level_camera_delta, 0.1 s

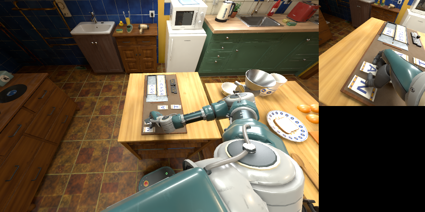R -68 667 320, -45 89 -5, -10 0 99, 18, tips 18 22 107, 17 68 108, 7 44 72, -10 40 63, -21 39 57. Base. Head -22 56. Camera 682, 0 83 56, 100 0 0

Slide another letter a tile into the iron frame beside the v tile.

R500479514500500503485t500505498i501493497m500500497r500500498l501500498 B500500500
